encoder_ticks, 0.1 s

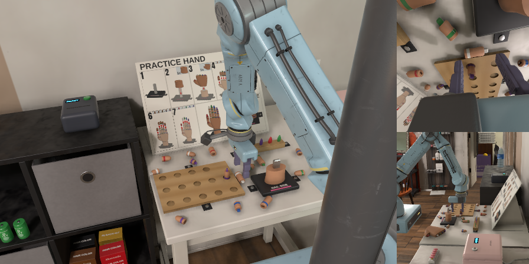R joints -29 38 -30 121 29 35 52, 490 50 48, 1 0 -100, -100 -1 -1, 51. Torso joints 472. Base. Camera -216 359 608, 83 -23 -51, -28 -96 -3
1713,2478,1708,3424,2377,2446,2638,51,472,0,0,2048

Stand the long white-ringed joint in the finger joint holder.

1717,2494,1716,3425,2393,2433,2643,51,472,0,0,2048
